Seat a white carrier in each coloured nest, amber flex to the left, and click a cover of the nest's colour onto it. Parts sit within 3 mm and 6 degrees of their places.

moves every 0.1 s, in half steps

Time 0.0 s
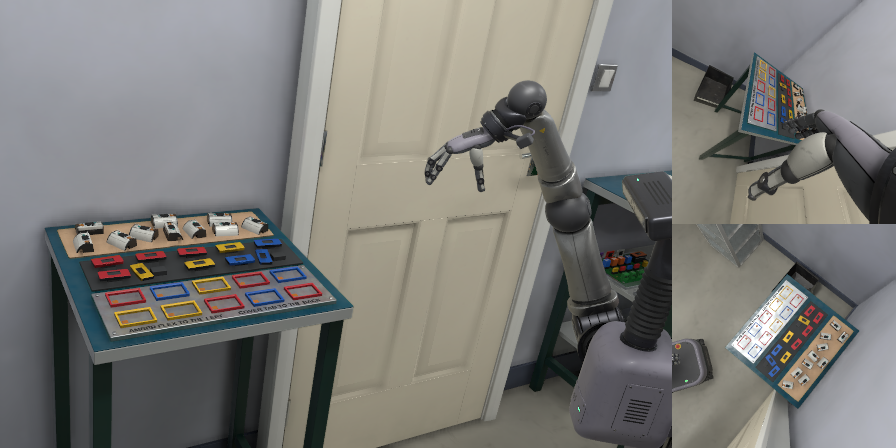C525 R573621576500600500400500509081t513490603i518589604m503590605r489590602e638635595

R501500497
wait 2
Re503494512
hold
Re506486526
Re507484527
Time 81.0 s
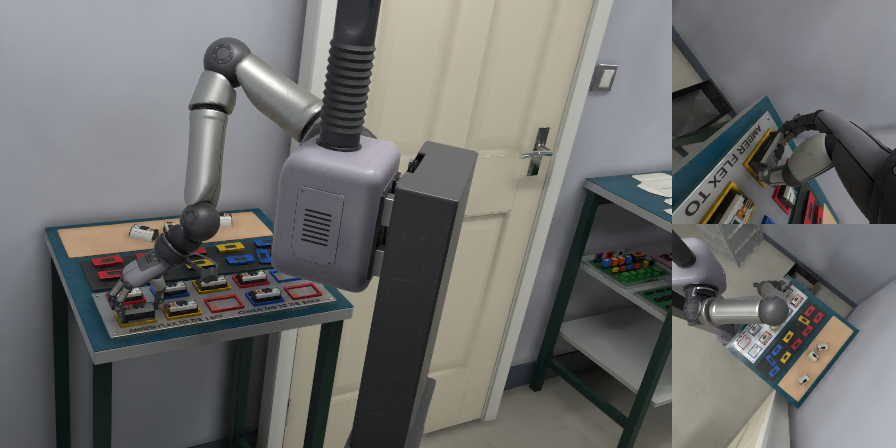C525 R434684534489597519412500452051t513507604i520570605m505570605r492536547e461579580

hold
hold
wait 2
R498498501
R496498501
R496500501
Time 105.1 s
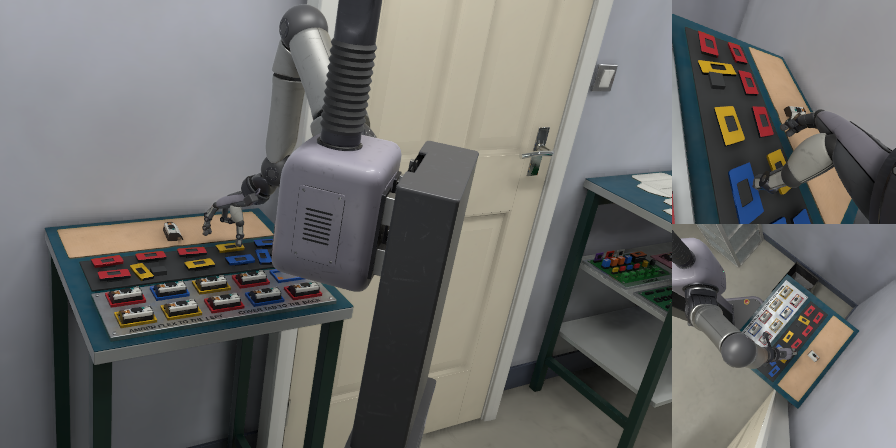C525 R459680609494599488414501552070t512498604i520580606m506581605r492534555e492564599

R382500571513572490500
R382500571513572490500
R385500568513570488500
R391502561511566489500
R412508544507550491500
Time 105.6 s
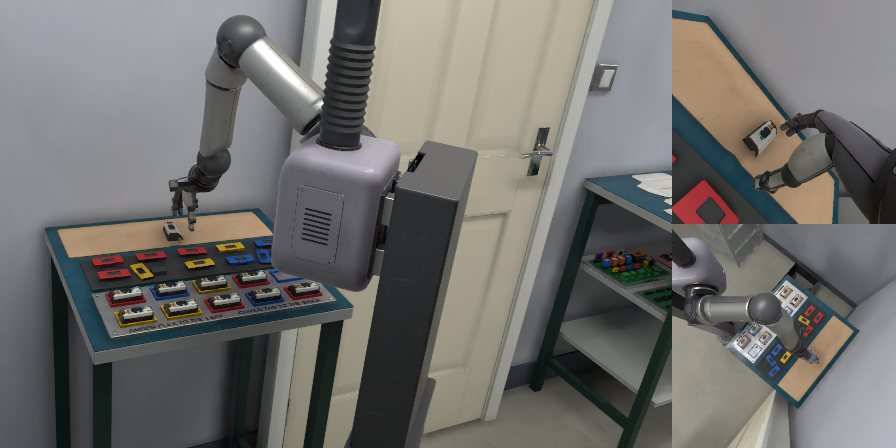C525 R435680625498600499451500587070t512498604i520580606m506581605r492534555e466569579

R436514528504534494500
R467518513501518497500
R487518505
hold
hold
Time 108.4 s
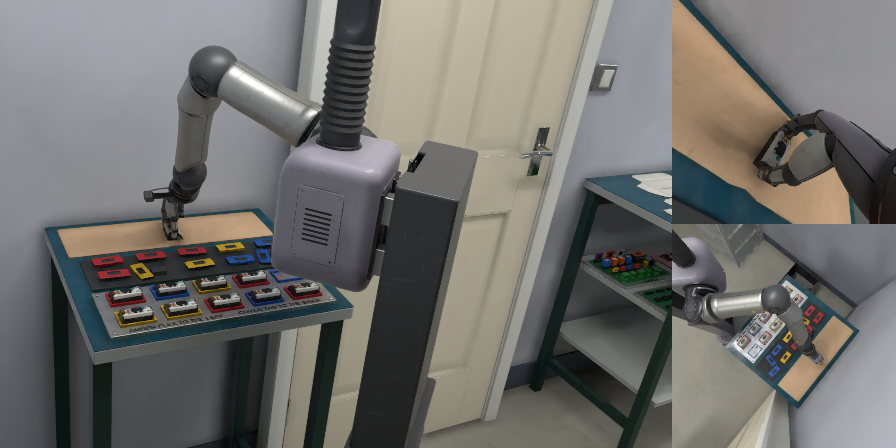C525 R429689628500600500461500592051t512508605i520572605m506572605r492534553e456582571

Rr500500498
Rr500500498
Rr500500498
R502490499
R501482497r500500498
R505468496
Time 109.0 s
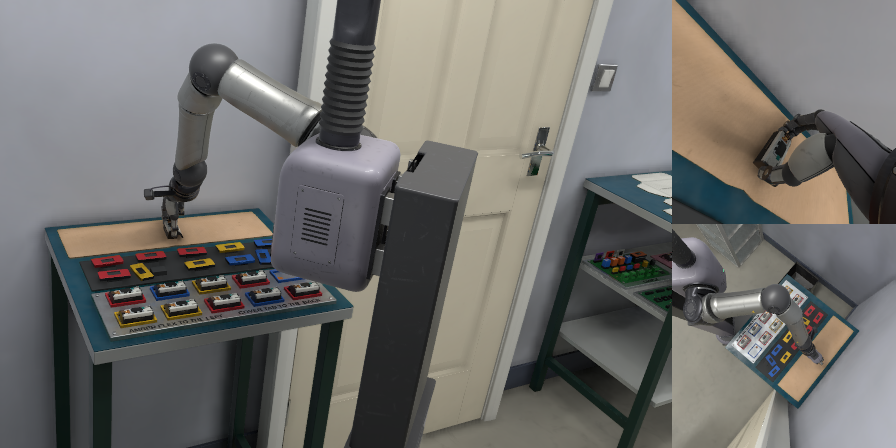C525 R429688628500600500461500592051t513509605i519572606m505572605r492534550e456581571

R510458494502494499500
R532454483502480499500t500516498r500501498
R557458471500462500500
R586470457500444500500
R603482446498430501500e603438595
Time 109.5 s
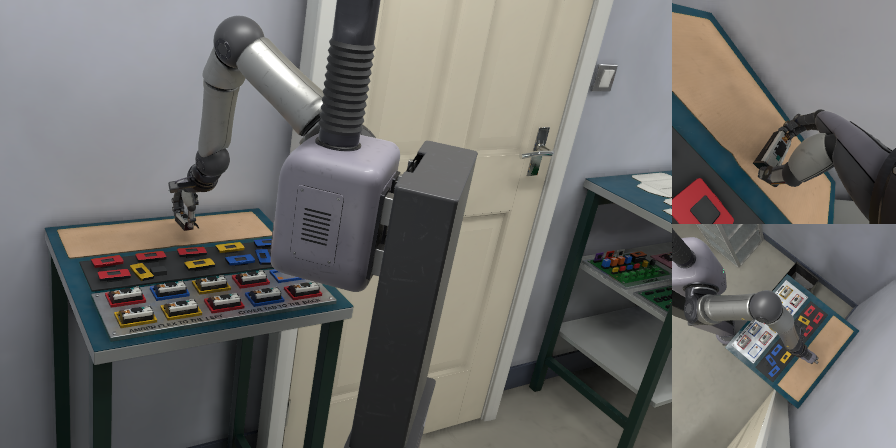C525 R440680623500600501441500581051t512508604i519572606m505572605r492535547e466569578

R615492437498420501500r500501499
R616498434498418501500
R617498432498418501500
R618500433498418501500
R618500433498418501500e585496550
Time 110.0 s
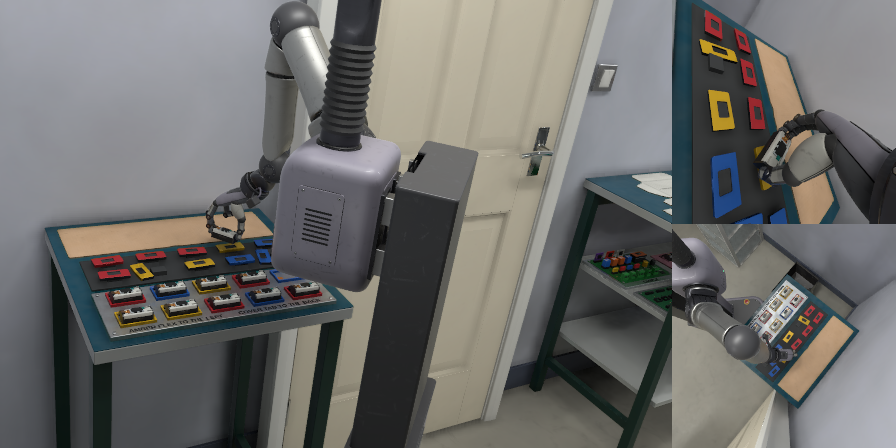C525 R465679610500600501406499533051t512508604i519572606m505572605r492536546e488562596

R618500435500418500500
R618500435499418498500
R619500437499418498500
R616502440499420498500
R610506445499426498500
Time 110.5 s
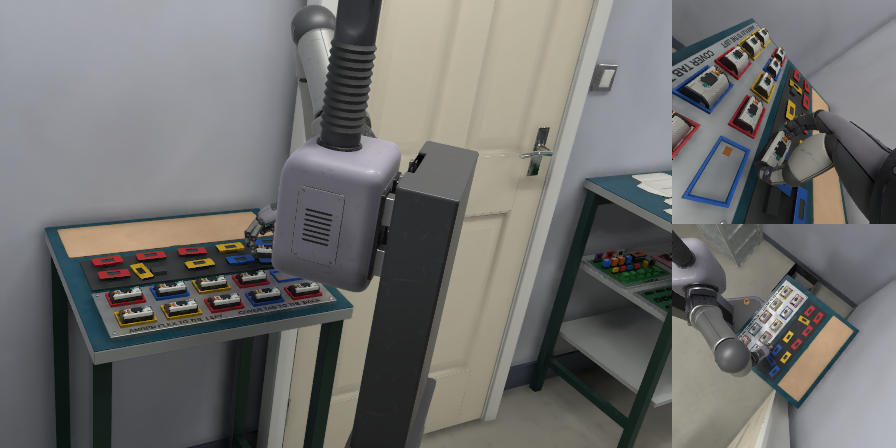C525 R490679597499600500403499474051t512508604i519572606m505572605r492536546e497563601

R588516456499440498500
R563524468499458498500
R535526484501476497500
R515524494
Re509512512
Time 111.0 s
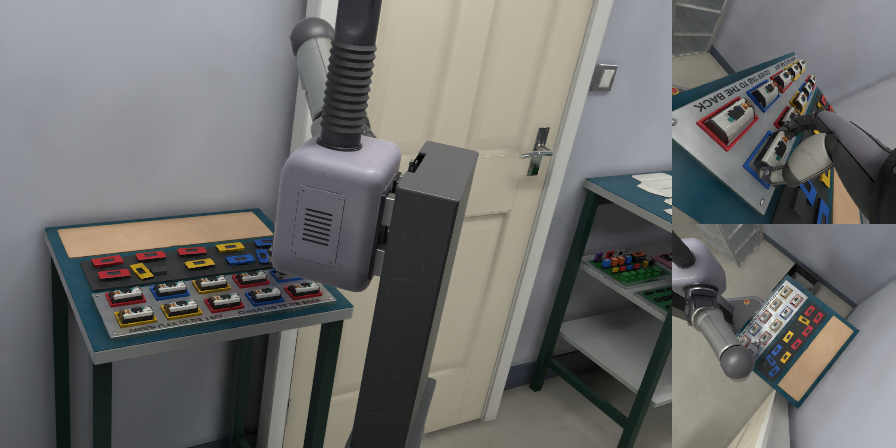C525 R500684592500600500413500451051t512508604i519572606m505572605r492536546e497570606

hold
hold
R500500500
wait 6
R497500499
Rt499516498m501491498
hold
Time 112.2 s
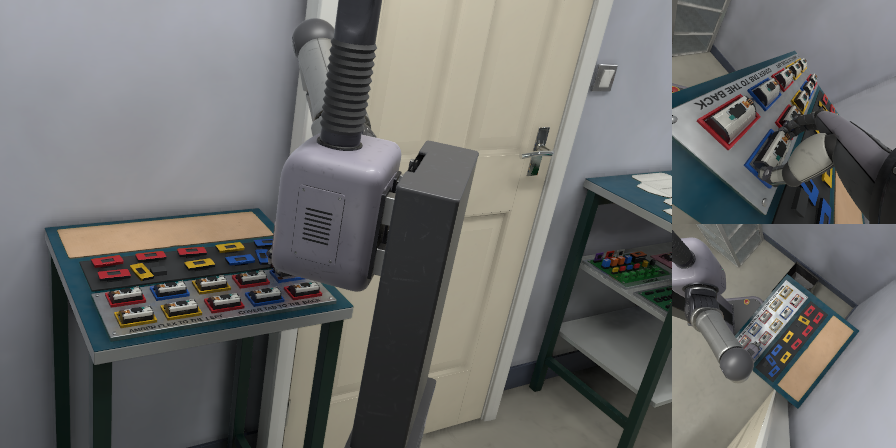C525 R500685592500600500413500451051t512508604i519572606m505572605r492536546e498570607

hold
R499506498
R497512499
R497514499
R497510499t502516499
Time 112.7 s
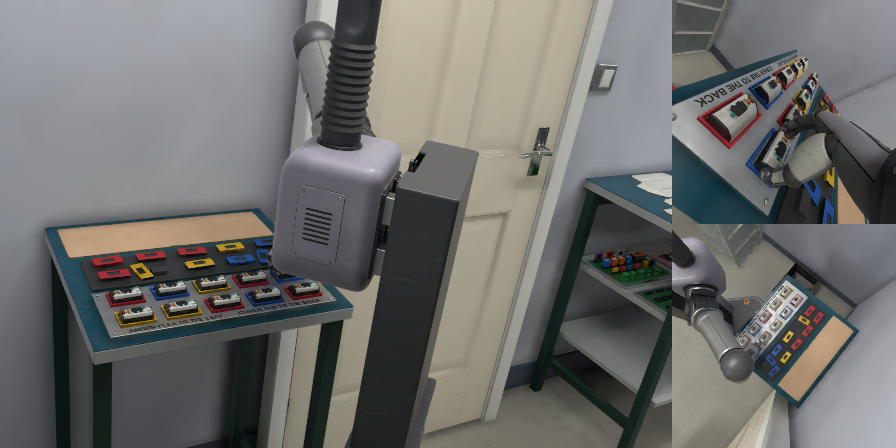C525 R500687592500600500412500452051t511508604i520572606m506572605r492536546e499572608

hold
R499502498500498500500
hold
hold
hold
Rt501509500i500496500m500496500
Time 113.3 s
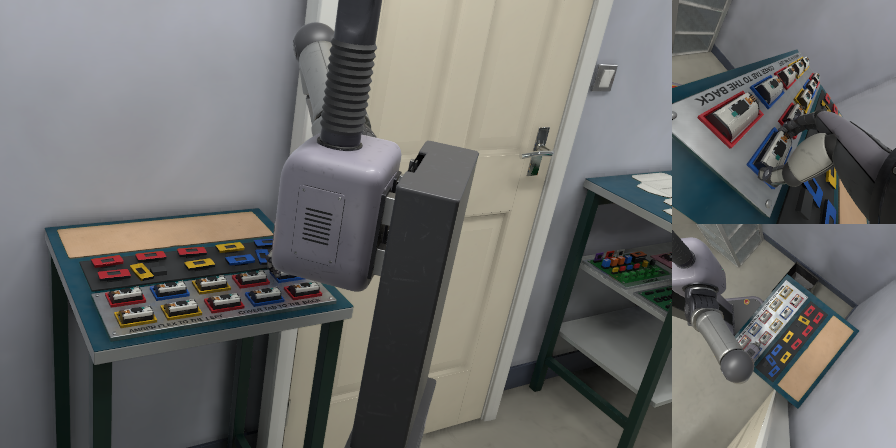C525 R500687592500600500413500451052t512507605i520572606m506572605r492536546e499573608

R499498498t499500500i500499500m500499500
Rt500499500i500502500m500502500
Rt500498500i500503500m500503500
R499490498t500497500i500504500m500504500
R499480498t500491500i500508500m500507500r500499502
R496468500t501491500m500508500r500499504
R487464505i500505500r500499504
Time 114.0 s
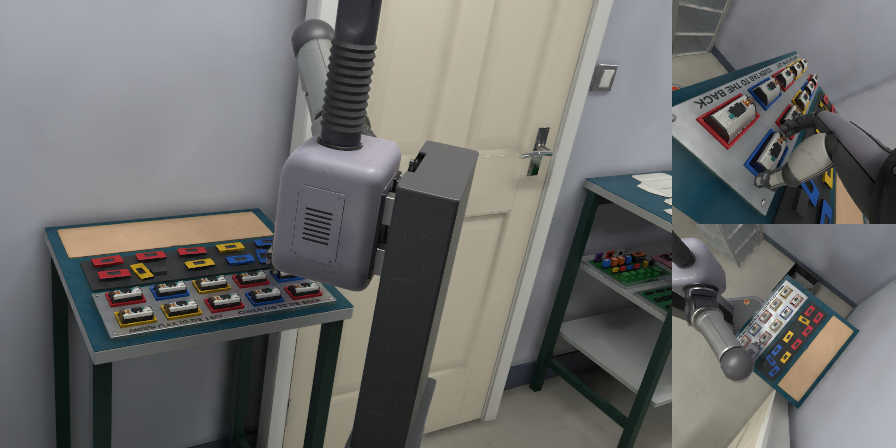C525 R500684592500600500413500451068t512499605i520580606m506580605r492535548e498570606

R464468523i500502500r500499505
R435478543r500499505
R403488565
R380496578r500500503e461500479
R370500584e460512486
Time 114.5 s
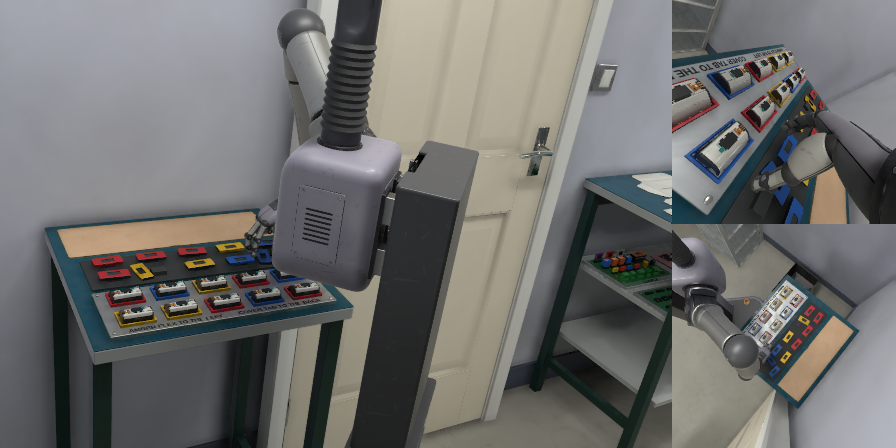C525 R485680602500600500413500451074t513496605i520582606m506582605r492534555e490566600

R373504581
R399512564
R427520544501500502500
R462524524
R485522510
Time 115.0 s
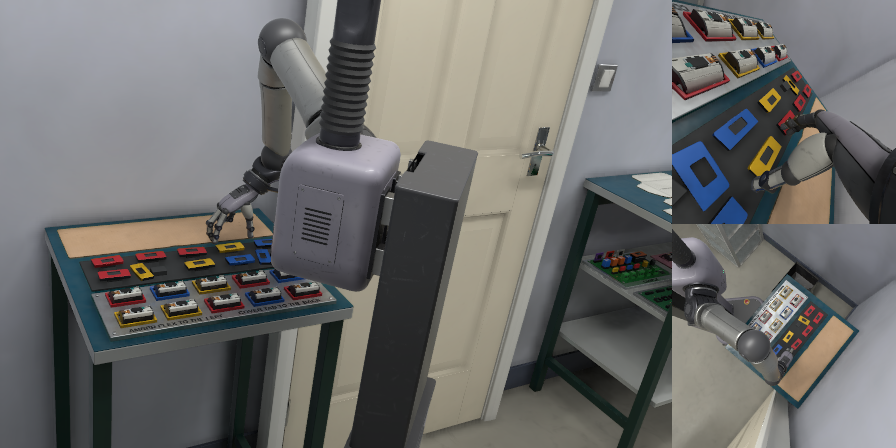C525 R465683615500600500413500450074t513496605i520582606m506583605r492534556e483572600

hold
R501506497
hold
hold
hold
R500506500t500504500i500497500m499495501
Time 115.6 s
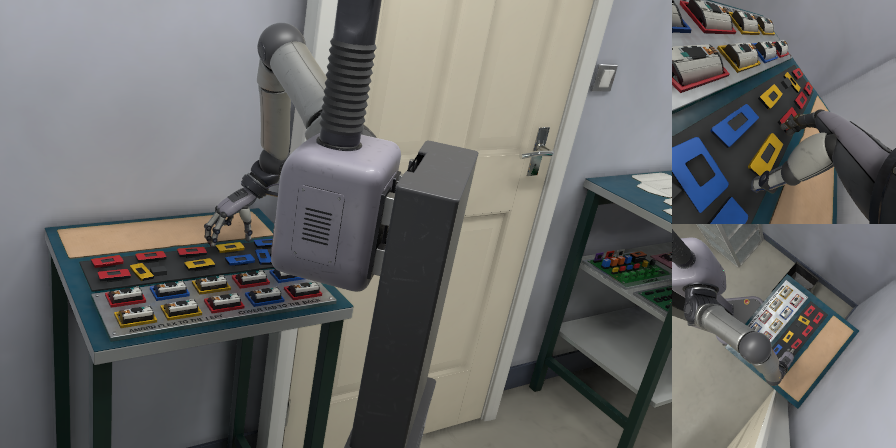C525 R465685615500600500413500450074t513496605i520582606m506583605r492534556e483574601

R500514500m499494501
R499520498t500504500i500497500
R501522497t500504500i500497500m500495500
R501516497500498500500t500504500m500496500
R501510497t500504500i500497500m500495500
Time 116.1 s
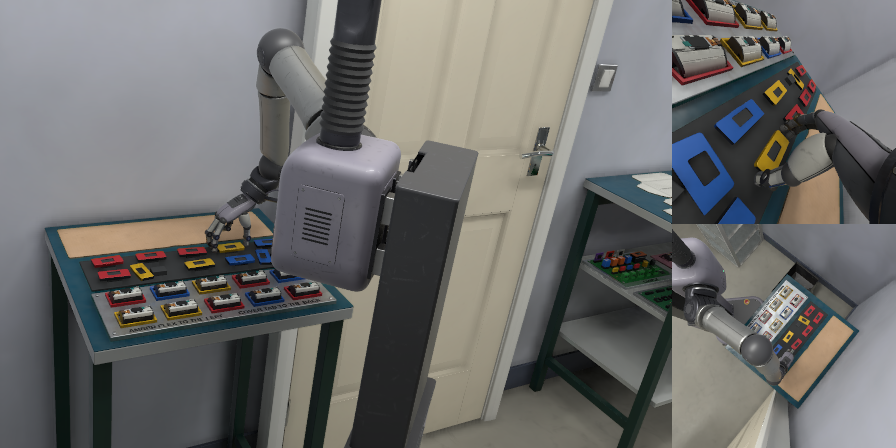C525 R465689615500600500413500450061t513502605i520577606m505575606r492534556e483577603

Rt500504500m500495500
Rt500499500i500497500m500500499
hold
Ri500497500
hold
Ri500497500
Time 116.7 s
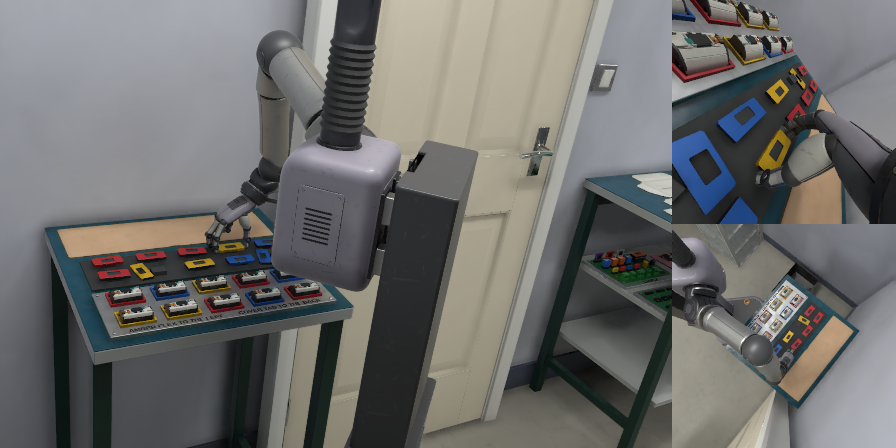C525 R465690615500600500414500450059t513502605i520573606m505574605r492534556e483577603

Rt500499500
Rt500501500i500501500m500499501
Rt500506500i500500499m500497500r500500499
Rt500510500i500497500m500495500r500500497
Rt500512500i500495500m500494499
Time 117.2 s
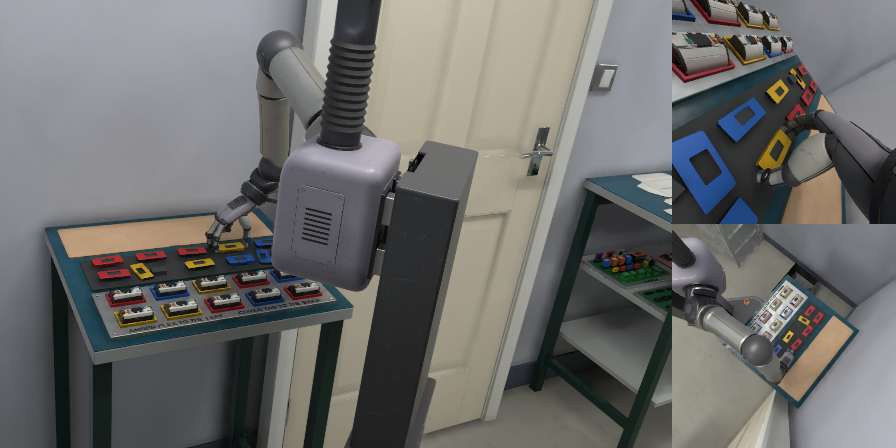C525 R465690615500600500414500450056t513504605i520573605m505573605r492534554e483577603

Rt500510500
Rt501511500i499493500m500493499r500500498
Rr500500498
R499490498t501512500r500500498
R501480497500502500500i500494500r500500498
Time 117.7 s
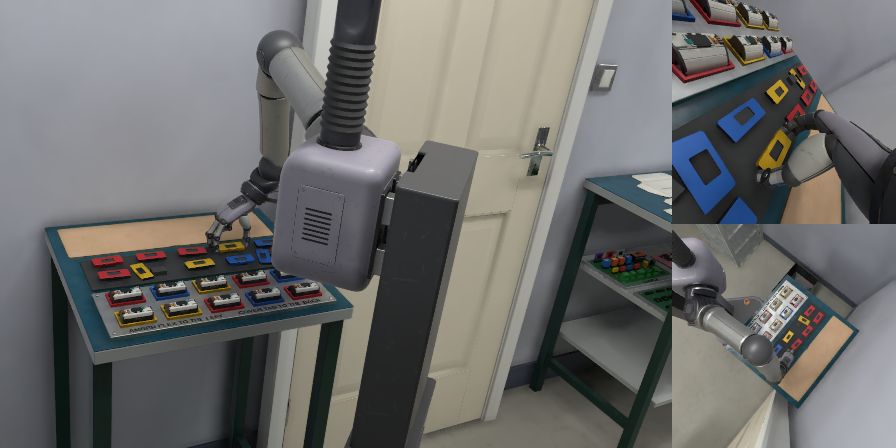C525 R465689615500600500413500450055t513504605i519572606m505572605r492534551e483577603

R500466496500512500500
R501458491500528500500t500512500r500500498
R496458484500552500500e531446485
R496462478500572500500e539444484
R494474474500588500500r500501499e535454486
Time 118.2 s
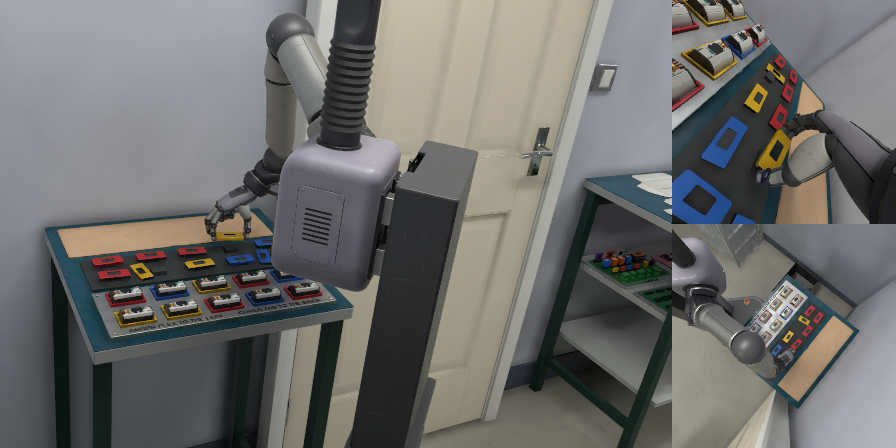C525 R464681613499600500402499480055t513504605i520572606m505572605r492534549e487568600

R497486471500594500500e511466478
R496496467499596498500e479480470
R496500467499596498500r500501499e450490455
R496500467501598497500
R497500467502598499500
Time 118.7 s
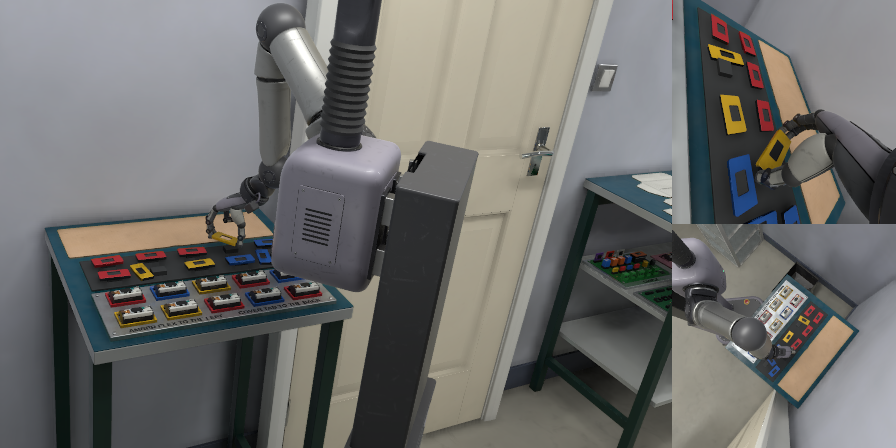C525 R463680607500600500412500548055t513504605i520572606m505572605r492536547e482563592

R496498463502598499500
R495498461502598499500
R493498455502598499500
R493500451502598499500
R494500447502594499500
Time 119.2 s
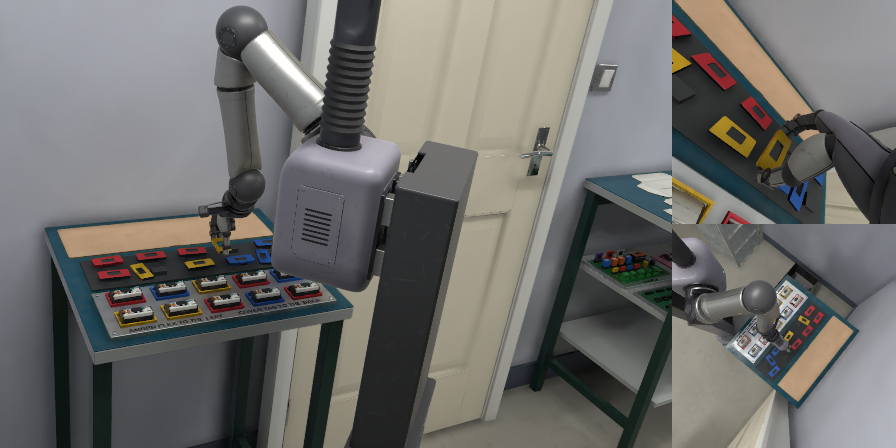C525 R461680598500600500465500594055t513504605i520572606m505572605r492536547e467564571

R493498445500588500500
R490498444500580500500e474508366
R487498441501572502500e492502421
R486500439501568502500e504494494
R487500430499572503500e507494540
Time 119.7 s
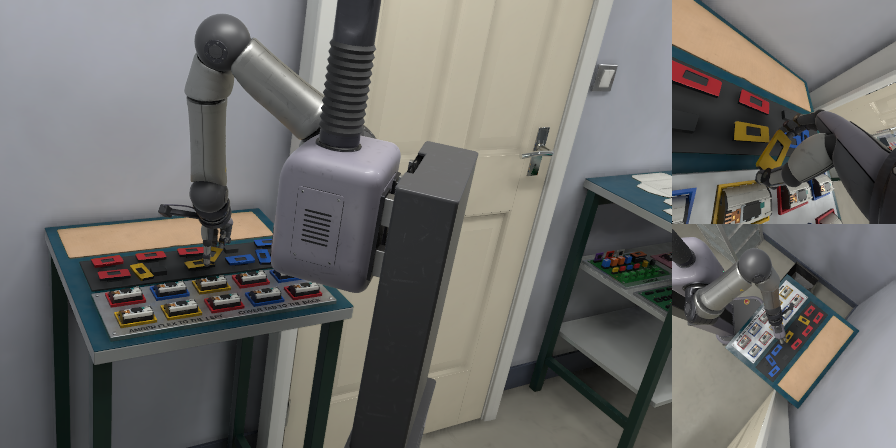C525 R459680585499600501520499598055t513504605i520572606m505572605r492536547e462564550

R487500413498580501500
R482500391497584499500
R478498371499584498500
R476498361499580498500
R478498358499574498500
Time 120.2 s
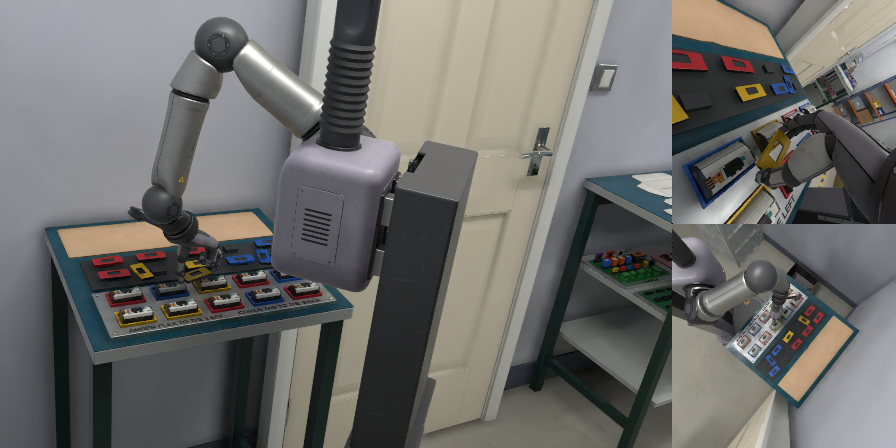C525 R454680561500600501572500570055t513504605i520572606m505572605r492536547e460567557

R481502378499560498500e477538503
R486506406500544500500e480538508
R490512444500528500500e483534517
R496516474e488528518
R499514492e493520514
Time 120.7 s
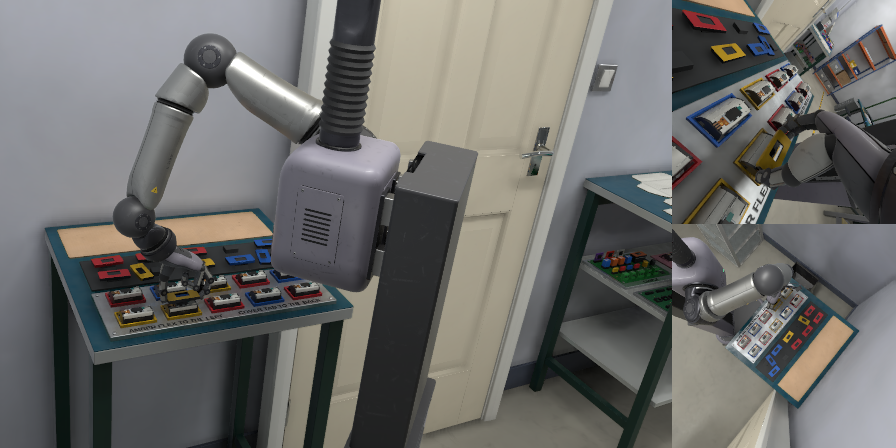C525 R452682546501600500587499549055t513504605i520572606m505572605r492536547e456574558

hold
hold
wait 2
R500502500
R500504500
R500508500
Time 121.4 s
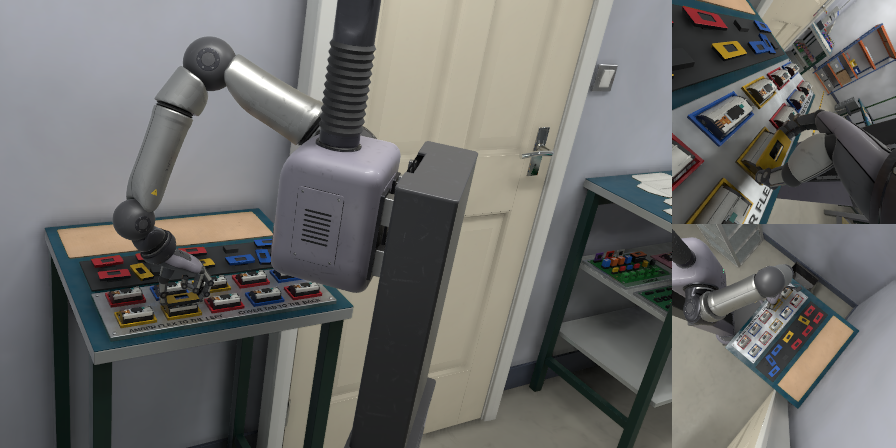C525 R451683546500600500587500549055t513504605i520572606m505572605r492536547e456576559

R500512500
R500512500
R502508499
hold
hold
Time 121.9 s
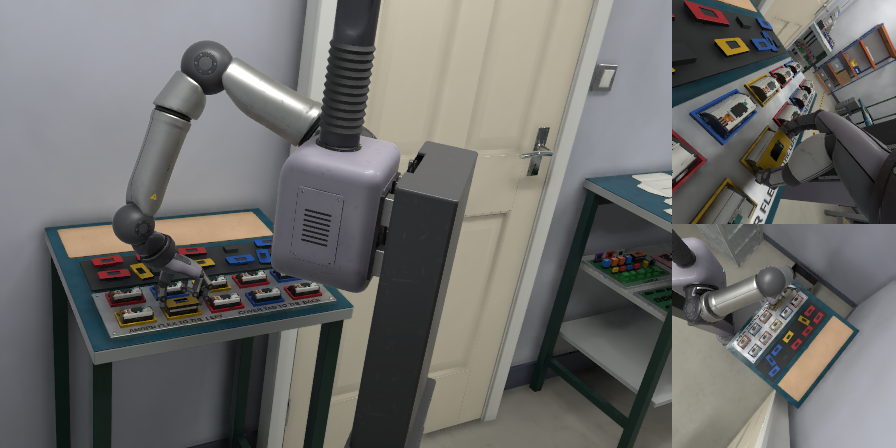C525 R451685546500600500587500549055t513504605i520572606m505572605r492536547e455578559

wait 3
Rt501506500i500497500m500497500
Rt501500500i500499500m500499500
Rt500498500i500502500m500502500
R499496498t500497500i500503500m500503500
R499490498t500497500i500504500m500504500
R500482500t500494500i500508500m500509500r500499502
R497474508t500496500i500507500r500499504
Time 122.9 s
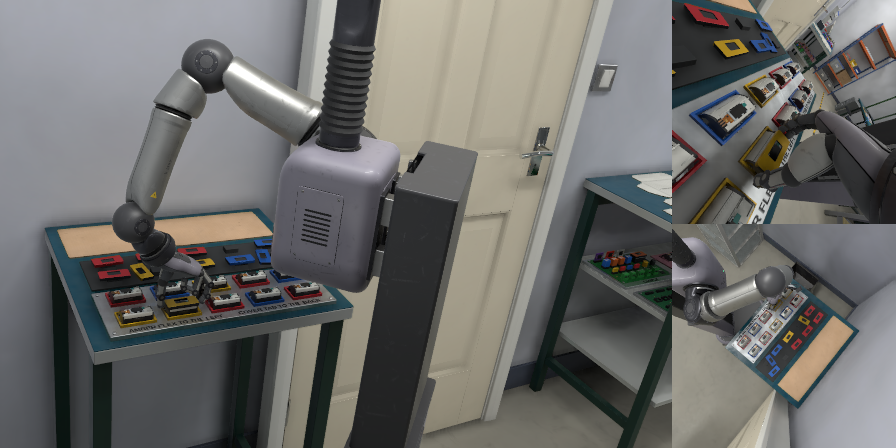C525 R451684546500600500587500549066t513499605i520577606m505577605r492536548e455577559

R489470522i500505500r500499504
R473476552i500502500r500499505
R457486582r500499504
R441494610500502500500r500499504
R434498626
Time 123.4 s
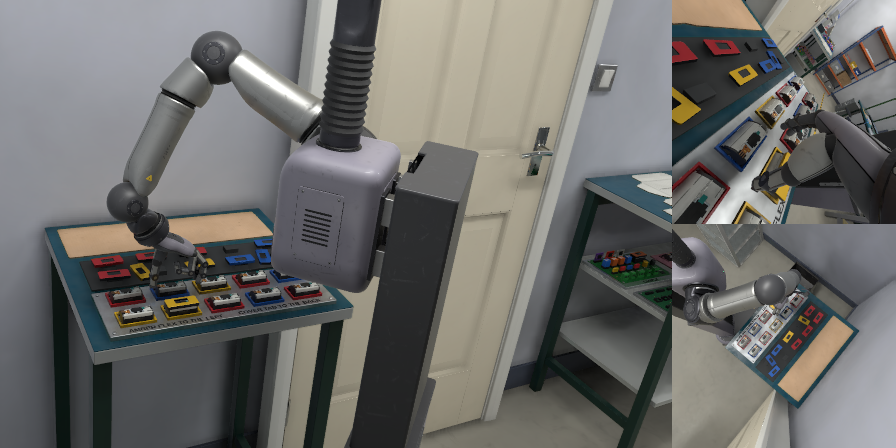C525 R445680558500600500587500548073t513496604i520582606m505582605r492534554e458575567

R431500633e507524555
R431500635e504530548
R432502631
R438506620501502502500
R453514592
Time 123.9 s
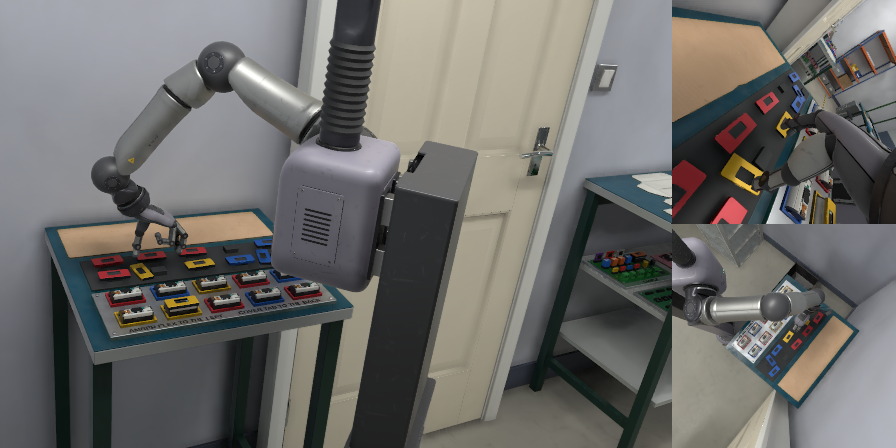C525 R430681586501600499588500548073t513496604i520582606m505582605r492533556e459582578

R469520562
R485522532
R494520511
R498512501
hold
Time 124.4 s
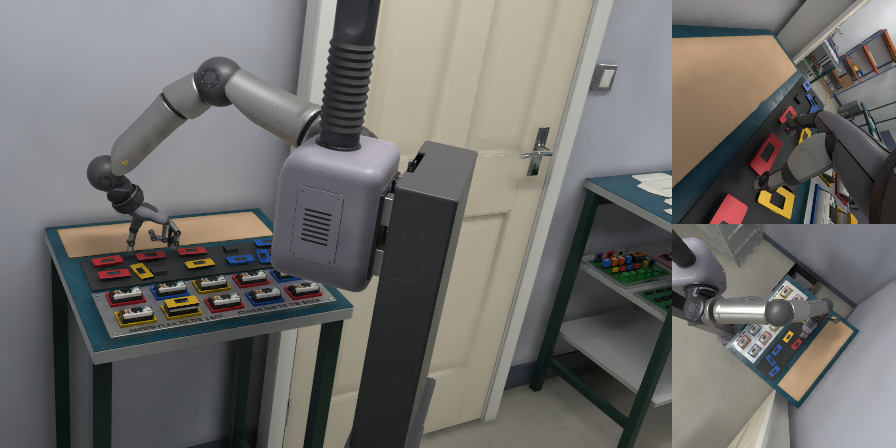C525 R426685595500600500588500547073t513496604i520582606m505582605r492533556e458589580

hold
hold
hold
R501498497
hold
R503498497
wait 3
R502506499t500505500i500496500m500495500
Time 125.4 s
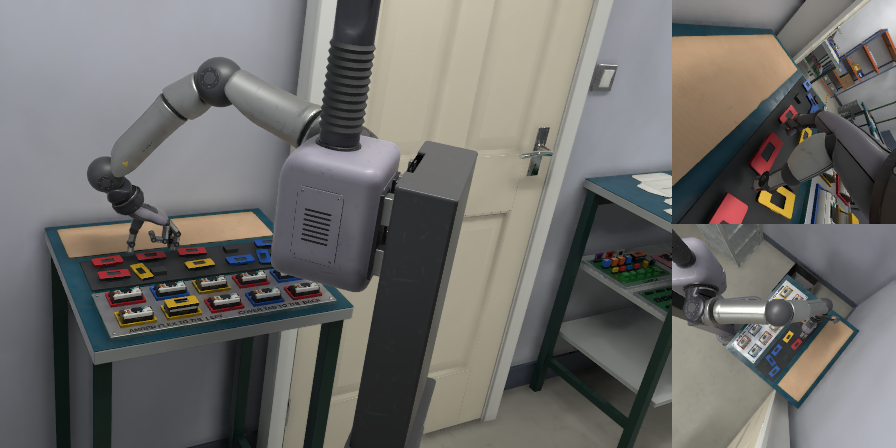C525 R426685594500600500588500547073t513496604i520582606m505582605r492533556e458589580

R504512499
R504520499t500505500m500495500
R504520499t500505500i500497500m500495500
R503516497t500505500i500497500m500495500
R501510497t500505500i500497500m500495500
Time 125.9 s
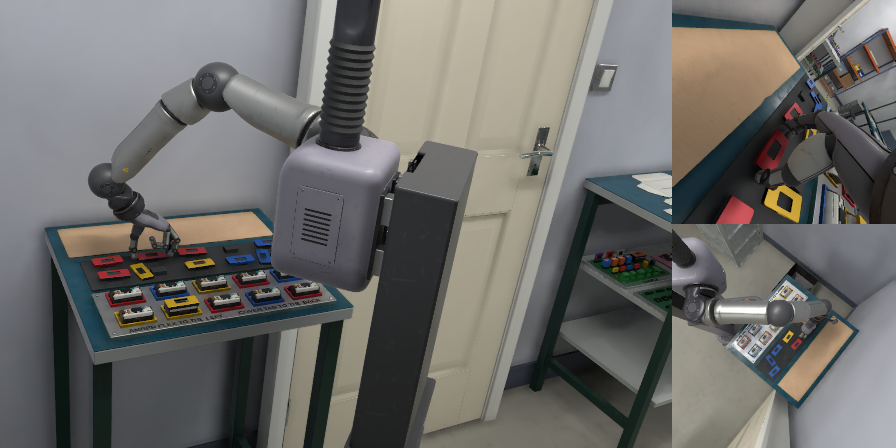C525 R426689594500600500588500547060t513504605i520577606m505575605r492533556e457591580

R501504497t500501500i500497500m500495500
Rt500499500i500497500m500500501
Ri500497500m500501500
Ri500497500m500501500
Rt500503500i500501499m500498499
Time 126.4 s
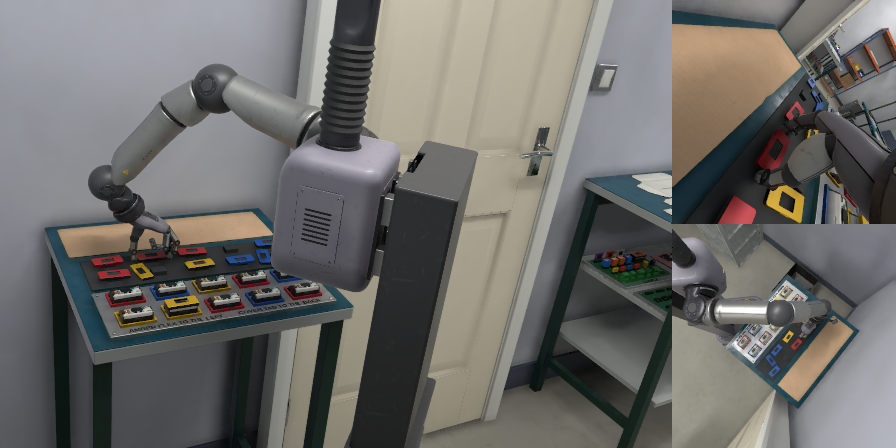C525 R426690594500600500588500547059t513503604i520573606m505575605r492533556e457592580

Rt500508500i500499500m500496499r500501499
Rt500513500i499497500m500494499r500500497
Ri499495501
Rt500512500i499493500m500493500
Rr500500498
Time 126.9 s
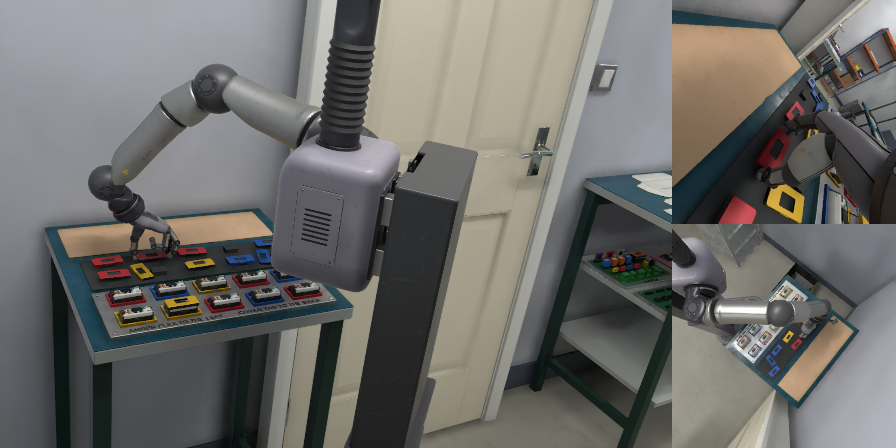C525 R426690594500600500588500547056t513505605i520574606m505573605r492533553e457592580

R501490497r500500498
R503482497i500495500m500493499r500500498
R514468486r500500498
R530460473
R558456446t501513499r500500498e518430491
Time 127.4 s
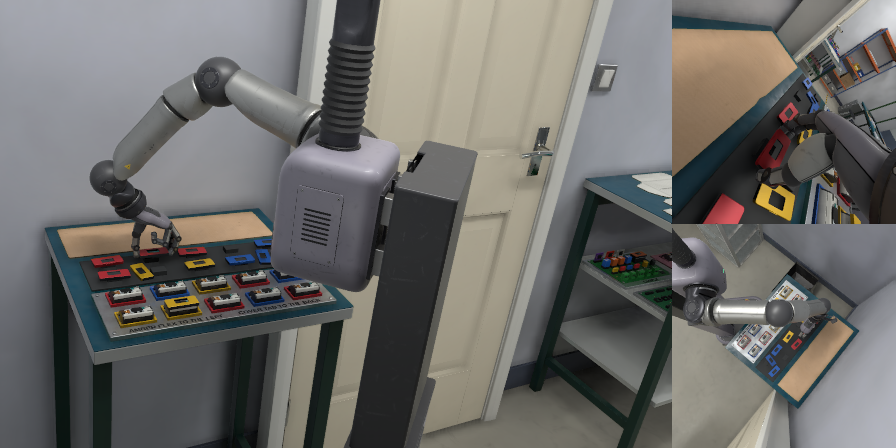C525 R428686593500600500588500547055t513505605i520573605m505573605r492534550e458587580

R584460425e521420483
R605472406
R616484397r500501499
R619492394
R619496394499498498500
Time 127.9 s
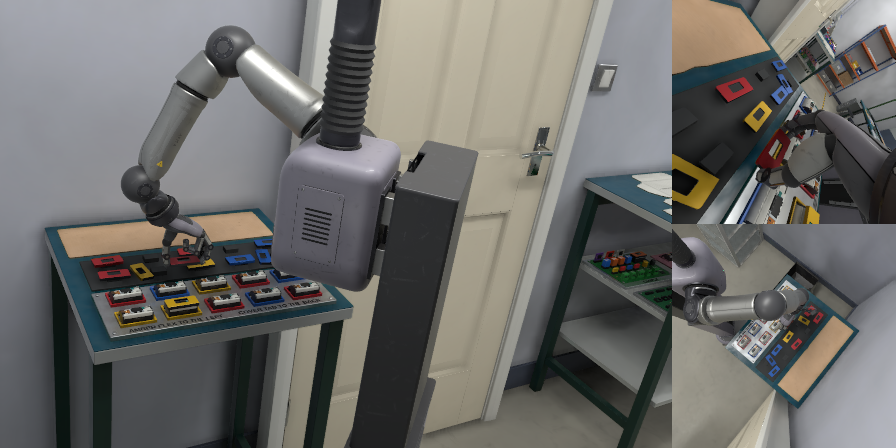C525 R449680575499600500588501547055t513505604i520573605m505573605r492534548e462573576

R614498398e499470449
R607500406499496498500r499501499
R582504426
R557508449
R530512473
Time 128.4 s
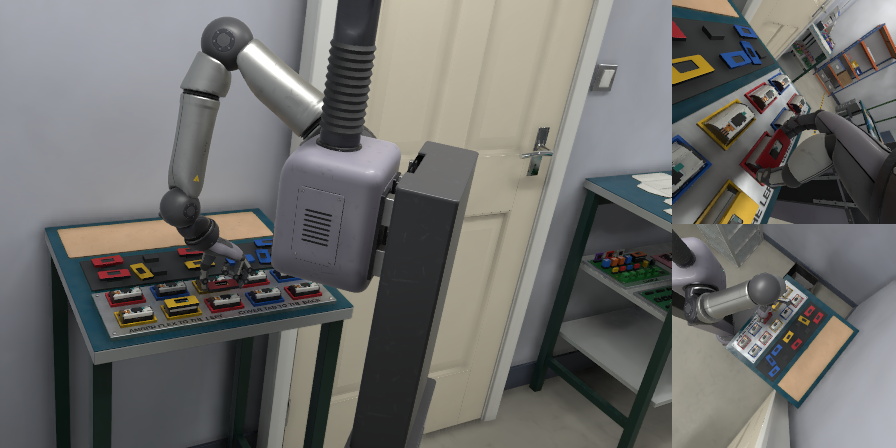C525 R469681557500600500587500549055t513505604i520573605m505573605r491535547e461568565

R513514488
hold
R501506497
hold
hold
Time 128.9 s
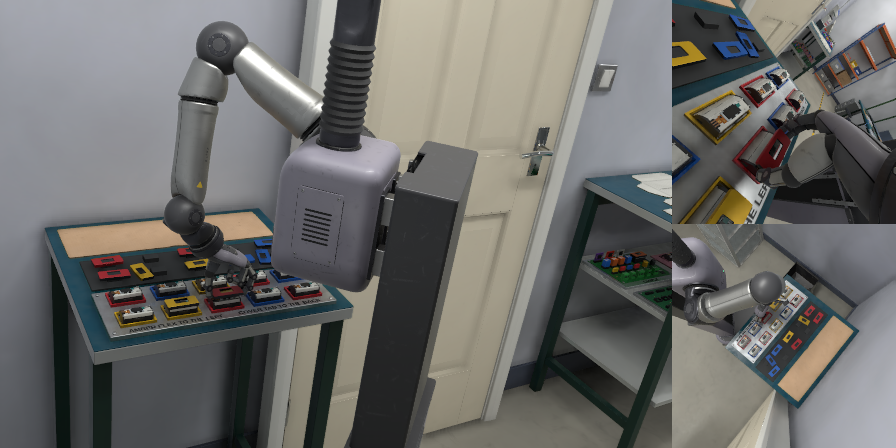C525 R471683555500600500587500549055t513505604i520573605m505573605r491535547e460570564

hold
hold
hold
R500498500
R498500501
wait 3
R500500500500498500500
R498502501
